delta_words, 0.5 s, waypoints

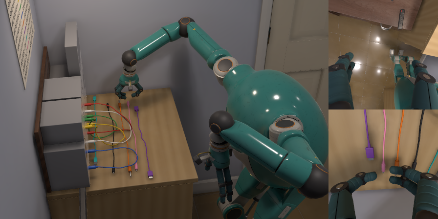R -185 1247 1849, -8 99 14, -98 -5 -20, 24, tips 0 -21 130, 12 20 130, -12 20 130. L 155 1043 1063, 0 100 0, -32 0 95, 126, tips 0 75 145, 12 -74 147, -12 -74 147. Base. Camera 1305, -1 58 81, 100 1 0

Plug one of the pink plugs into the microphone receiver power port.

R left 1 down 18 away 17 cw 2 tipleft 2 close 1t500500500i500500500m500500500 L right 0 B500500500
